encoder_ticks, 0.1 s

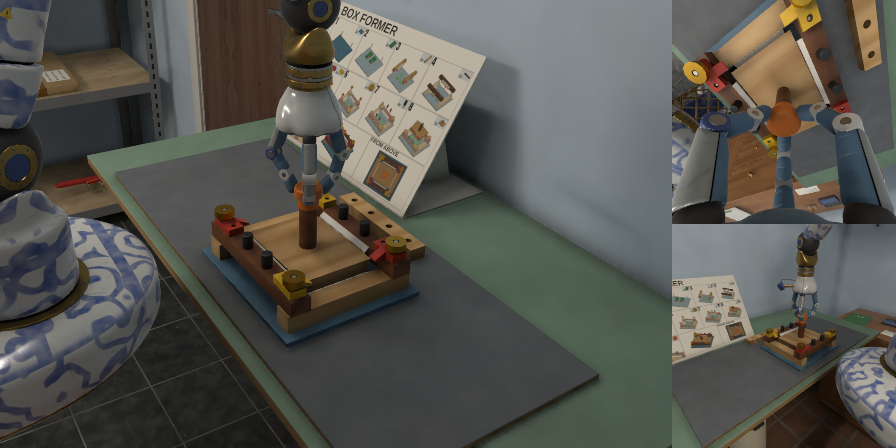R joints -26 18 -30 118 11 47 49, 447 -8 155, 0 -2 -100, 50 -87 1, 31, tips 0 -24 145, 21 12 146, -20 12 146. Torso joints 580. Base. Camera 1 -744 609, 48 71 -51, 84 -54 3
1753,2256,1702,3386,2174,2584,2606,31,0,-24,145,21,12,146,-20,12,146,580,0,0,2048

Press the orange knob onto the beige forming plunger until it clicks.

1752,2255,1702,3388,2174,2584,2608,13,0,-21,144,17,10,144,-16,9,144,580,0,0,2048
